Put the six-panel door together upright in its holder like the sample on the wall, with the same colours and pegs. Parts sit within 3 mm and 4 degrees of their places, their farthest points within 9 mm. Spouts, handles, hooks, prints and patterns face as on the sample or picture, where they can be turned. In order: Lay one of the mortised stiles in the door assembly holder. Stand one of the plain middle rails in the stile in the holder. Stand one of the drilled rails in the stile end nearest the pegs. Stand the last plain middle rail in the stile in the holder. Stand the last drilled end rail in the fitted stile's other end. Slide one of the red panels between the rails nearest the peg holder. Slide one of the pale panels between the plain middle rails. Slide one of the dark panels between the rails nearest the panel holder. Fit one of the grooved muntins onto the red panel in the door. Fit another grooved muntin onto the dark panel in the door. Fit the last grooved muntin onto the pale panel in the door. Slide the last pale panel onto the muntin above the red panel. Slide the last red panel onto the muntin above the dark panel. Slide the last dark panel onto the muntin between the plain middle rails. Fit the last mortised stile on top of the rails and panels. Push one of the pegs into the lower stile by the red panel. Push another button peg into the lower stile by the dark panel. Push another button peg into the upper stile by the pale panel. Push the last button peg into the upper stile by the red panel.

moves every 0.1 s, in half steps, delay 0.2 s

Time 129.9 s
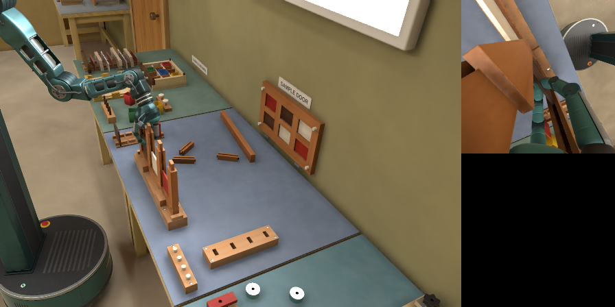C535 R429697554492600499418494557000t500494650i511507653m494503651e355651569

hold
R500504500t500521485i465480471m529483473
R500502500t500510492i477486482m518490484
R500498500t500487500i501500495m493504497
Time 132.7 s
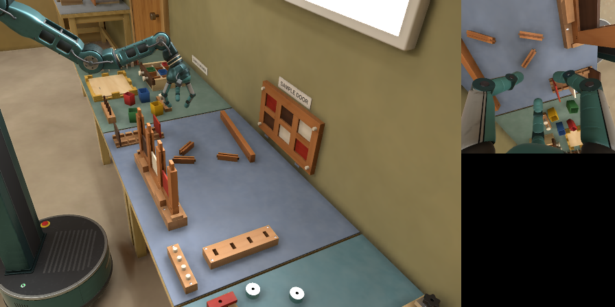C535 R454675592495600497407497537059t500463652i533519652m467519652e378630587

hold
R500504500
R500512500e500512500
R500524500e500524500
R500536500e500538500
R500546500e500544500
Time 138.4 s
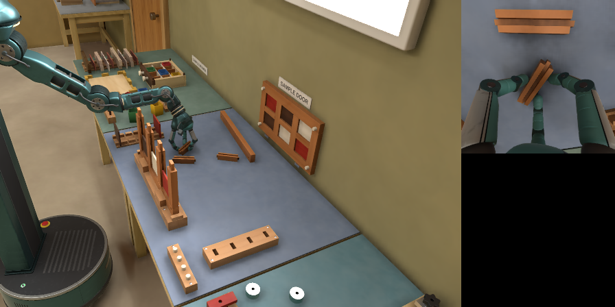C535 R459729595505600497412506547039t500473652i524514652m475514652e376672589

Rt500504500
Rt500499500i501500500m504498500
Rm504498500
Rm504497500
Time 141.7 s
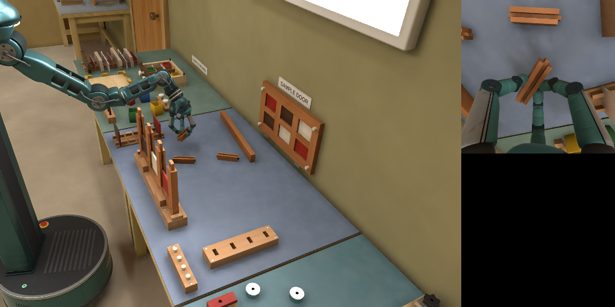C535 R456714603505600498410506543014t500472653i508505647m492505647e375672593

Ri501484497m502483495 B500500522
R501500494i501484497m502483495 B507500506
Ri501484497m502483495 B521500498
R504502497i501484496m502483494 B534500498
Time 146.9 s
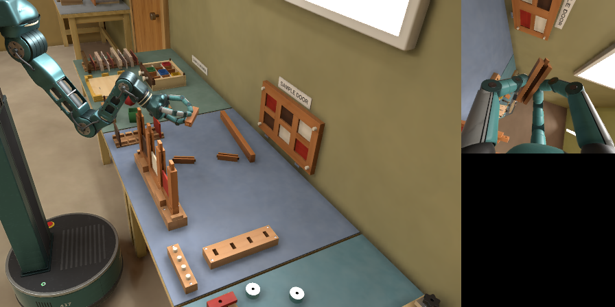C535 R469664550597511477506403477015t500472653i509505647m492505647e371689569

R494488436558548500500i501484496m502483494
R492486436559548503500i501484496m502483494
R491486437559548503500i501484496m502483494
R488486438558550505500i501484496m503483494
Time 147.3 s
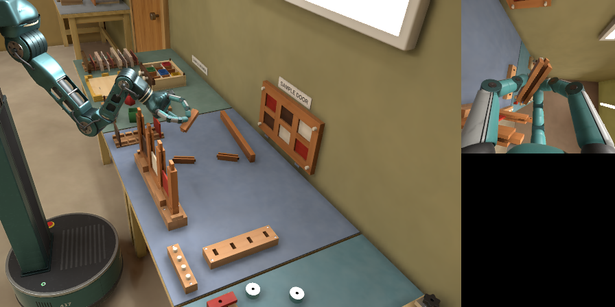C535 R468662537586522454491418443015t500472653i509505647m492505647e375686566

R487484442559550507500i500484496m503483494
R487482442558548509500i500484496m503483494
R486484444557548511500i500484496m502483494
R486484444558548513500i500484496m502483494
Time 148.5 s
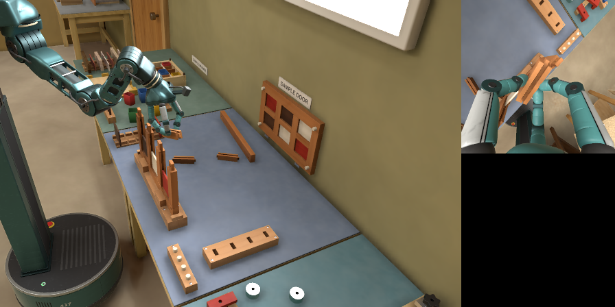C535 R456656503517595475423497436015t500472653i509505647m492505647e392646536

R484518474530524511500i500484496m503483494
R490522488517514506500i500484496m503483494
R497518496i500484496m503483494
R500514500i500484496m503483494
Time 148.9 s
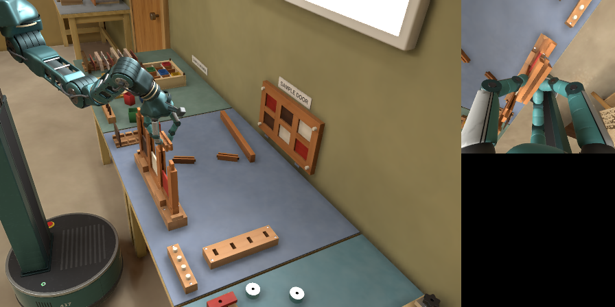C535 R452659497504600500411503454015t500472653i509505647m492505647e390634527

R502510501i500484496m503483494
R500506500i500484496m503483494
Ri500484496m503483494
Ri500484496m503483494
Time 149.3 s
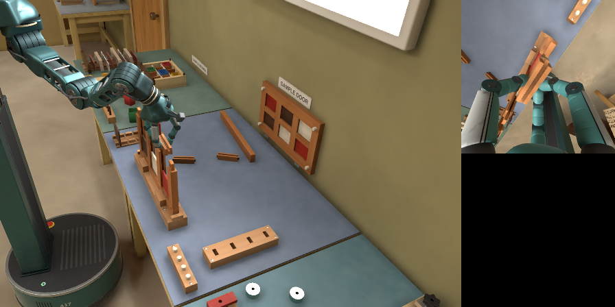C535 R452662497503600501411503455015t500472653i509505647m492505647e389635526

Ri500484496m503483494
Ri500484496m503483494
R501502503498500499500i500484496m503483494
R501504503494502499500i500484496m503483494
R501506503489502499500i500484496m503483494
R501506503487502498500i500484496m503483494
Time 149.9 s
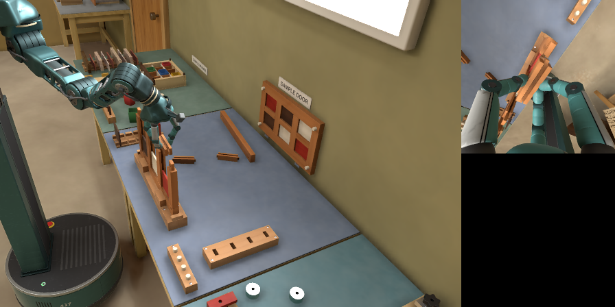C535 R452662497504600500411503455015t500472653i509505647m492505647e389636526

R500506504490502497500i500484496m503483494
R500506504490502497500i500484496m503483494
R499508502492502498500i500484496m503483494
R500510500494502499500i500484496m503483494
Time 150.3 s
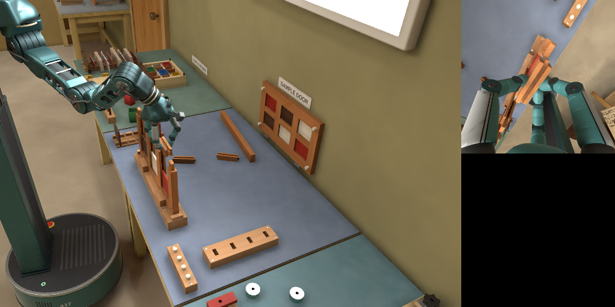C535 R452663497505600493410501456015t500472653i509505647m492505647e389641529

R500512500496502500500i500484496m503483494
R501514503i500484496m503483494
R500510504i500484496m503483494
R498506504i500484496m503483494
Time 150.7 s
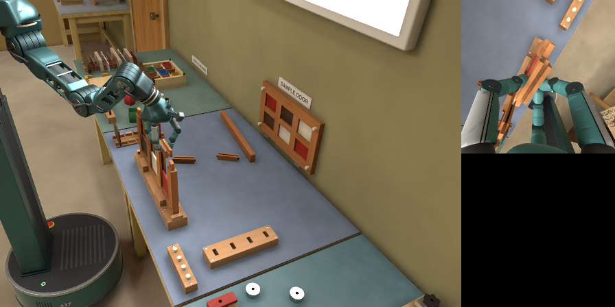C535 R452665497505599488409500458015t500472653i509505647m492505647e389645530

R498504504504500502500i500484496m503483494
R499506502509500504500i500484496m503483494
R501506498511500505500i500484496m503483494
R502506496511500505500i500484496m503483494
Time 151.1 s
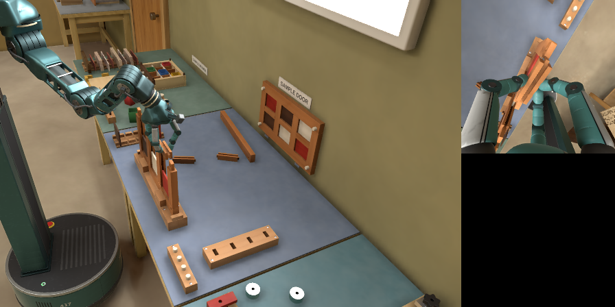C535 R452667498505599488409499458015t500472653i509505647m492505647e389646531

R502510496509500504500i500484496m503483494
R500516496509498504500i500484496m503483494
R500524496i500484496m503483494
R502530496i501484496m503483494
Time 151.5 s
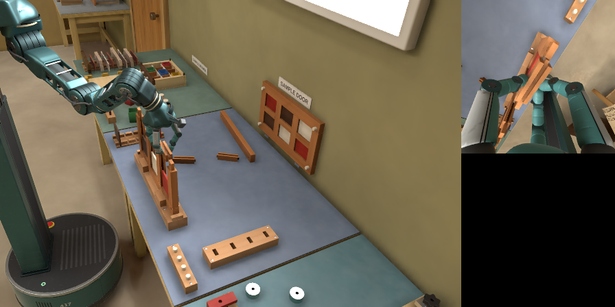C535 R452668498501600496409499458015t500472653i509505647m492505647e390641529

R501526498501500503500i501484496m503483494
Ri501484496m503483494
Ri501484496m503483494
Ri501484496m503483494
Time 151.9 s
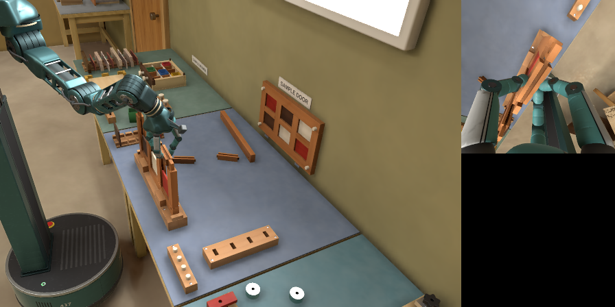C535 R452672498500600499410499457015t500472653i509505647m492505647e389641528

Ri501484496m503483494
Ri501484497m503483494
R501506498i501484497m503483494
R501524498i501484497m503483494
R501546498500498500500i501484496m503483494
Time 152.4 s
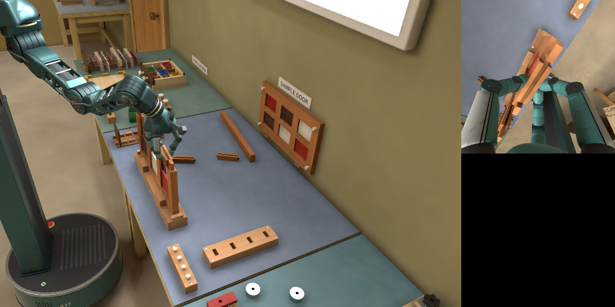C535 R452672498500600499410499457015t500472653i509505647m492505647e389641528

R501564498i500484496m503483494
R501568498i501484496m503483494
R501570498i501484497m503483494
R499568497499498502500i501484497m503483494
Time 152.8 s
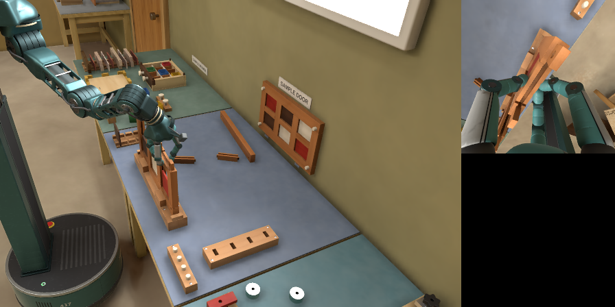C535 R452680497500600499410500456015t500473653i509505647m492505647e388644529

R499558497i501484497m503483494
R500544500i501484497m503483494
R500534500i501484497m503483494
R501530498i501484497m503483494
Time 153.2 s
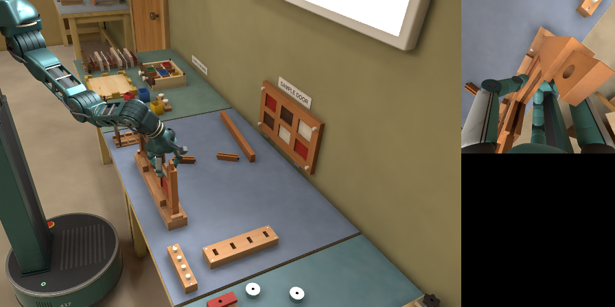C535 R452691497500600499411499455015t500473653i509505647m492505647e387650530

R501522498i501484496m503483493
R498516499i501484496m503483494
Ri501484496m503483494
Ri501484496m503483494
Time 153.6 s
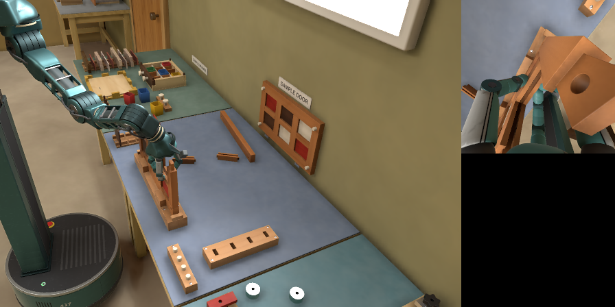C535 R452693497500600498411500455015t500473652i509505647m492505647e386651530

Ri501484497m503483494
Ri501484497m503483494
Rt500531484i500487497m503486495
R500512500t500514495i499496499m502495498
R500508500t500499500i501500500m499500500
R500504500t500499500
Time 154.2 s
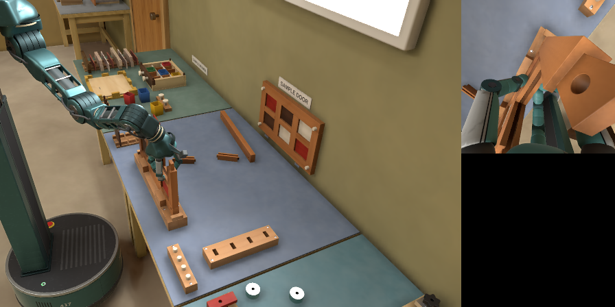C535 R452693497500600498411500455015t500472652i509505647m492505647e386651530

R500496500t500499499i502501500m498501500
R500486500t500499499i503502500m497502500
R500476500t500497499i506503501m494503501
R500460500t500491500i518510504m481511504
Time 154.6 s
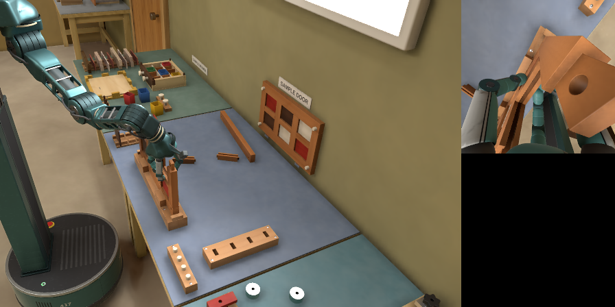C535 R452693497499600499411499455019t500469653i510506647m490506647e386651530

R500442500t500490500i519511505m481511505
R501420503496496500500t500494500m484509504
R499406506489490499500t500500501i509505502
R504412515473476496500t500503500m496502501
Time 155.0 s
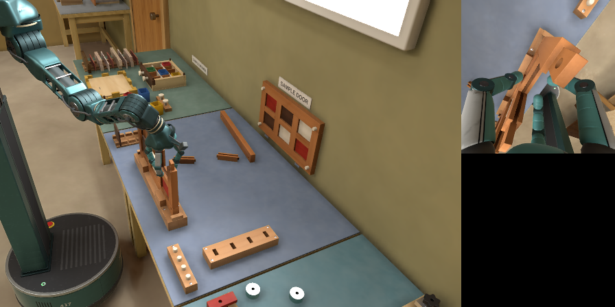C535 R452684497499600498411499455050t500460652i526515651m474515651e387648530

R509430522458462495500
R517456529449454495500
R526470529445450493500m499501500
R530486529445446493500
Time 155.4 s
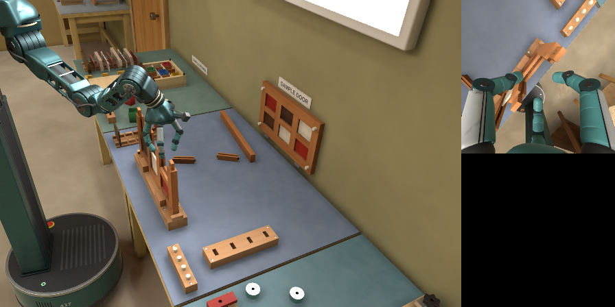C535 R453667499505597477421490439057t500462652i531518652m469518652e391645533

R532492530447446494500
R530498533447446494500
R529502535448444496500
R529508541447444498500
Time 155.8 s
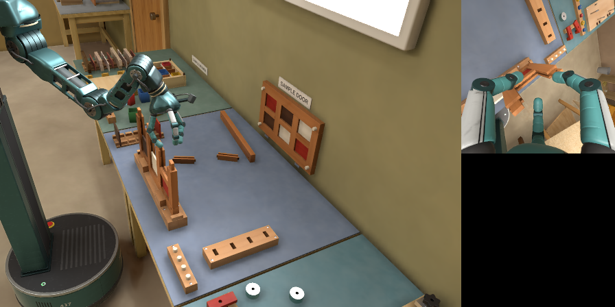C535 R460664505524581447447466423057t500462652i532518652m468519652e393654543

R529512546449444499500
R523518552450442502500
R520518555451440504500
R517520560452440507500
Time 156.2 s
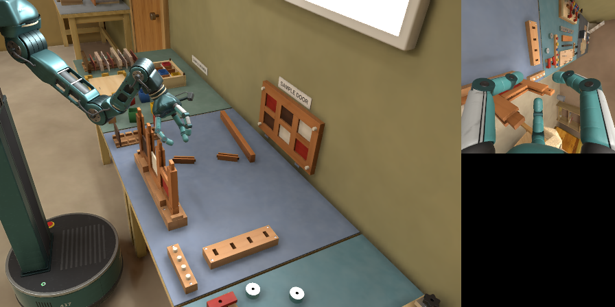C535 R467665513549559436477438425057t500462652i532518652m468519652e391665553

R515520564453442510500
R512522566451442513500
R511524568450442515500
R509524567452444516500
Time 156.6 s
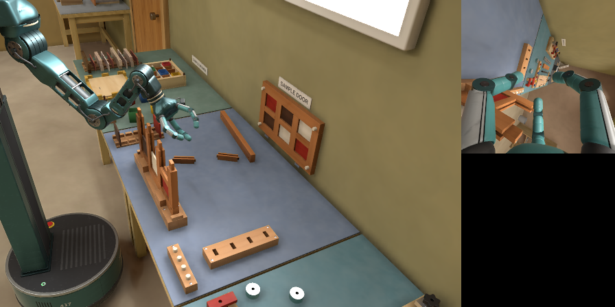C535 R471668525572542445509415448057t500462652i532518652m468519652e386674561

R506522568453444519500
R502522568452444521500
R500526567453446523500
R500528567451446527500
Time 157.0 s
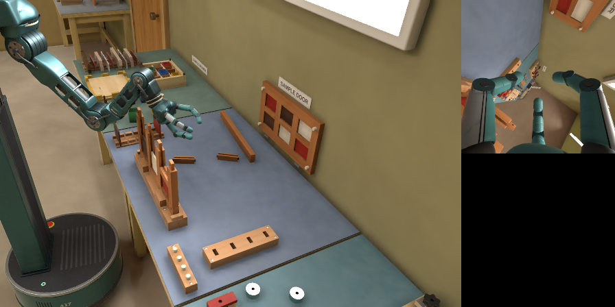C535 R473673540586536464534407489057t500462652i532518652m468519652e382680568

R498530566452448529500
R495534564453448532500
R492540561455450536500
R490546555458450539500
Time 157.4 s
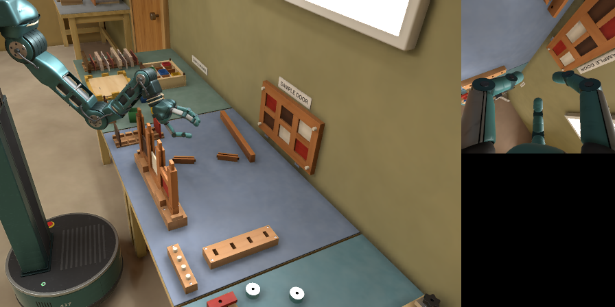C535 R472679554588544484547419535057t500462652i532518652m468519652e380683574

R487552552461450543500
R486556546463452546500
R484558541464454549500
R485560535468454551500
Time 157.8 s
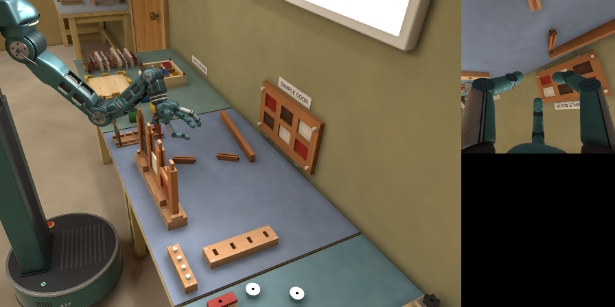C535 R470690566576565498547449572057t500462652i532518652m468519652e381682579

R482562531470454555500
R483562525474456556500
R484562519476456557500
R485562513479458555500
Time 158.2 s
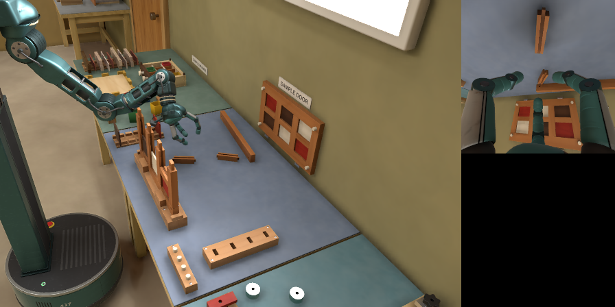C535 R466703573546589501532482593057t500462652i532518652m468519652e385679584

R486560506483462552500
R487552503490470542500
R491542500495478529500
R496534500499488515500
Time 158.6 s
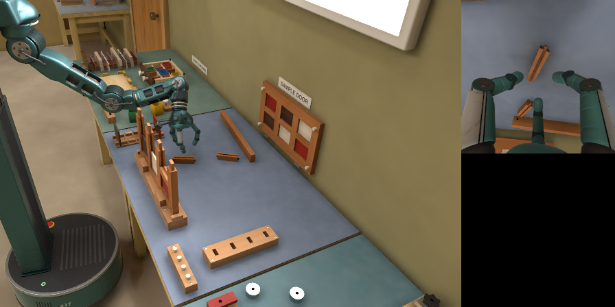C535 R462716575510599496507503600057t500462652i532518652m468519652e392671587

R498524499
R500514500500500500500
R500510500
hold
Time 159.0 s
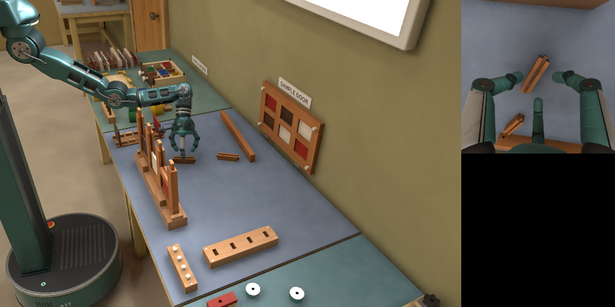C535 R460722575500600496499504600057t500462652i532518652m468519652e395667588

hold
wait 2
R500504500497502501500
R500526500
R502544501
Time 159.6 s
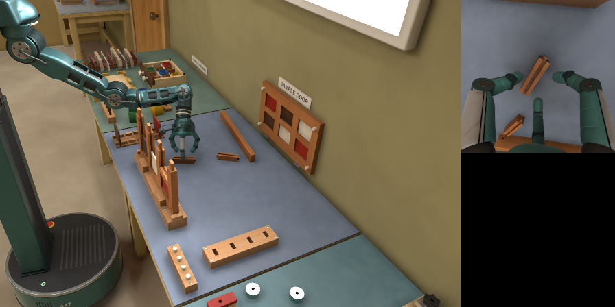C535 R461723575500600496499504600057t500462652i532518652m468519652e395667588

R500538500
hold
hold
hold
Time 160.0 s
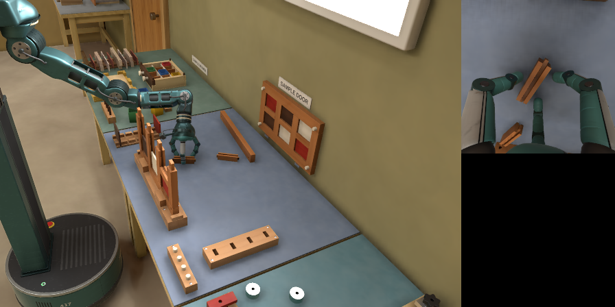C535 R461729575499600494500506600057t500462652i532518652m468519652e396665588

Rt500502500i499499500m502499500
Rt500504500i497498500m504498500
Rt500504500
Rt500504500i497498500m504498500
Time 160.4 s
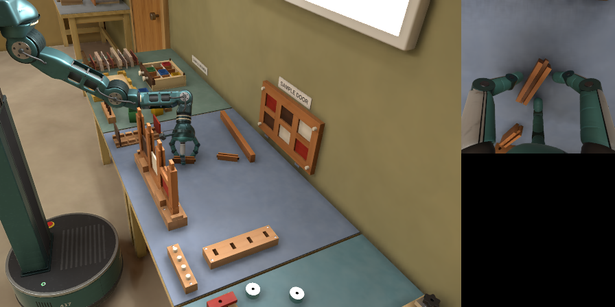C535 R461729575500600494500506600056t500463652i531518652m468518652e395666588

Rt500504500i497498500m504498500
Rt500504500i497498500m504498500
Rt500504500i497498500m504498500
Rt500504500i497498500m504498500
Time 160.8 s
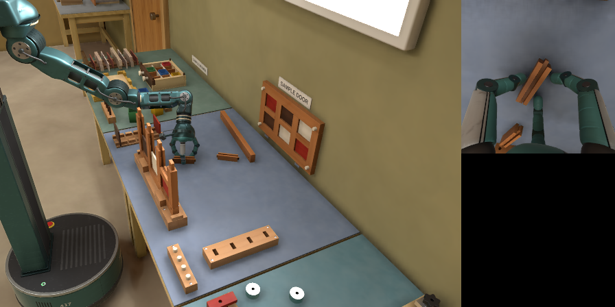C535 R461729575500600494500506600046t500469652i528516652m473516652e395666588

Rt500504500i497498500m504498500
Rt500504500i497498500m504498500
Rt500504500i497498500m504498500
Rt500504500i497498500m504498500
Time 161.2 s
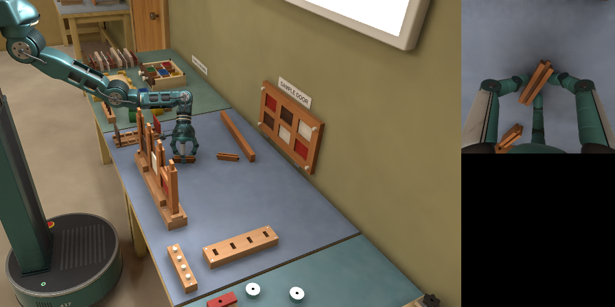C535 R461729575500600494500506600037t500473652i524514652m477513652e395666588

Rt500502500i497498501m504498500
Rt500499500i497498501m499500500
Ri496498500
Ri495497500
Ri495497500
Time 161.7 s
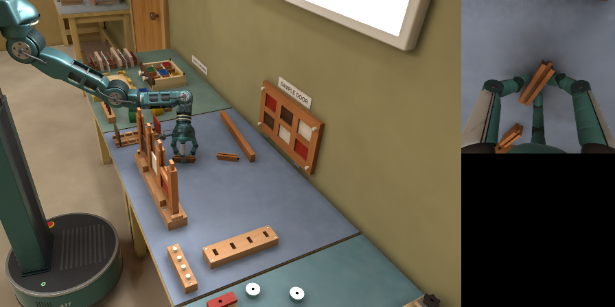C535 R461729575500600494500506600032t500475653i521512653m480512653e395666588

Rt500505498i494497497m506496497
Rt500516493i483490490m519489490
Rt500526487i473484480m530483481
R500498500t500529485i472483479m528484481
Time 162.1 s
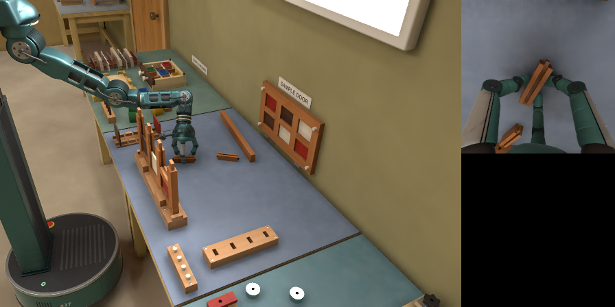C535 R461729575500600494500506600027t500474652i516509652m481511652e395666588

R500492500t500531484i477486483m522487485
R500482500t500530485i480487485m518488487
R500472500i481487485m517488487
R500466500t500530484i481486485m517488487
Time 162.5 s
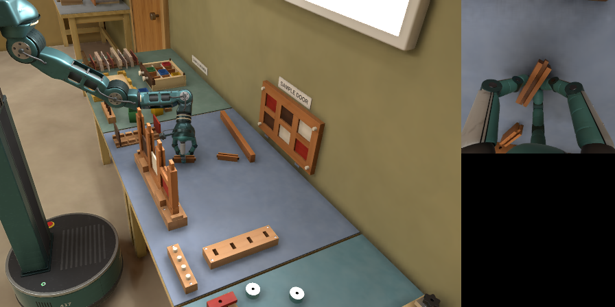C535 R461728575500600494500506600017t500473653i510506649m490506648e395666588

R500476500i482485485m516487487
Ri482485485m516487487
Rt500531484i483484485m515486487
Ri483484485m515486488
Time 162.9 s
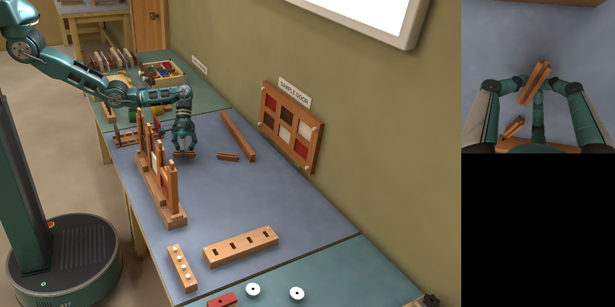C535 R461723575500600495500505600017t500473652i510506649m490506648e395666588

R500498500i484483485m515485488
R500492500i484483485m514485488e500496500
R500482500i485482486m514485488e500484500
R500472500i485482486m513484488e500470500
R500460500t500531483i485482486m513484488e498462499
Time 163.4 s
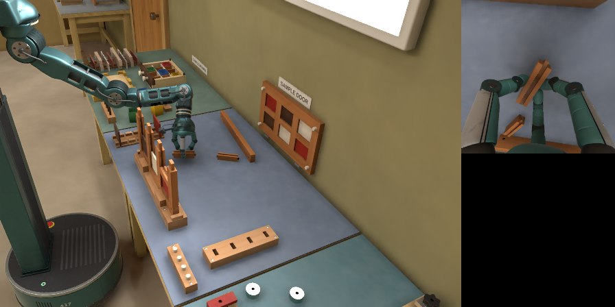C535 R461722575500600494500506600017t500473652i510506649m490506649e395666588

R499450502i486482486m512484489e498460499
R500448500i486481486m512484489e498460499
R500456500i487481486m511484489e500460500
R500462500i487481486m511484489e498460499
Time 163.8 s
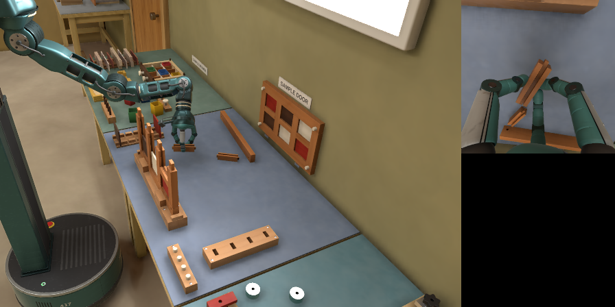C535 R461713575500600495500505600017t500473652i510506649m490506649e395659588

R500460500t500532483i487481487m510484490e498460499
R500460500i488480487m510484490e498460499
R500460500i488480487m509483490e498460499
R500462500i489480487m509483490e498460499
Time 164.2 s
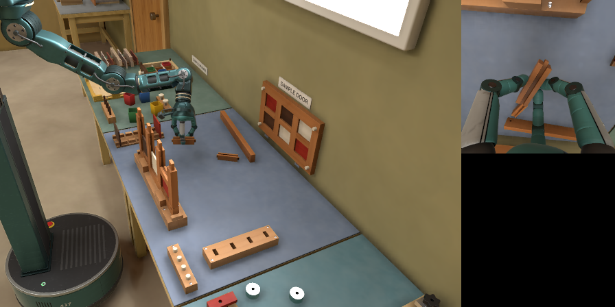C535 R461705575500600495500505600017t500473652i510506649m490506649e395651588

R500462500i489480488m508483491e498460499
R500460500i490480488m508483491e498460499
R500460500t500532482i490479488m507483491e498460499
R500460500i490479488m507483491e498460499
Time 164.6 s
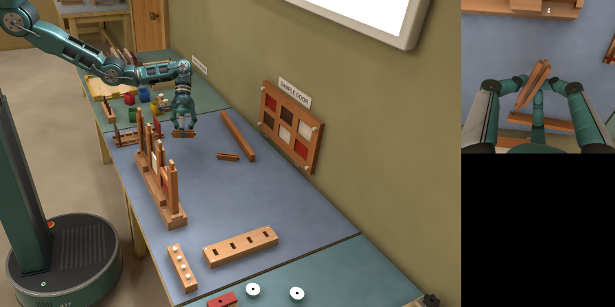C535 R461697575500600494500506600017t500473652i510506649m490506649e395643588

R500460500i491479488m506482491e498460499
R500460500i491480488m506482491e498460499
R500460500i491480489m505482492e498460499
R500460500i491480489m505482492e498460499
